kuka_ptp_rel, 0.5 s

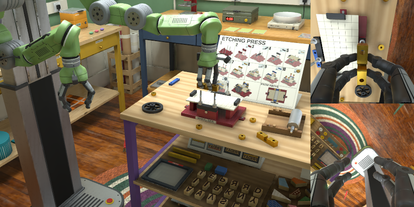R joints -3 -56 87 84 113 155 -112, 343 -193 196, 0 0 -100, -65 -76 0, 48, tips 18 -32 146, 18 32 147, -18 32 146, -18 -32 147. L joints 5 40 34 21 142 116 -134, 656 240 163, -1 0 -100, 0 -100 0, 13, tips 19 14 146, 18 -15 146, -18 -15 146, -18 14 146. Torso joints 820. Base. Camera 1160 -976 715, -48 76 -43, 86 52 -4

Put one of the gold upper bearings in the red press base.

R: PTP_REL {A1 0.02, A2 0.10, A3 0.01, A4 -0.13, A5 0.00, A6 0.00, A7 -0.02}
R: GRIP(48.1)
L: PTP_REL {A1 0.02, A2 1.31, A3 -2.16, A4 -0.28, A5 0.87, A6 -1.67, A7 0.27}
L: GRIP(0.0)
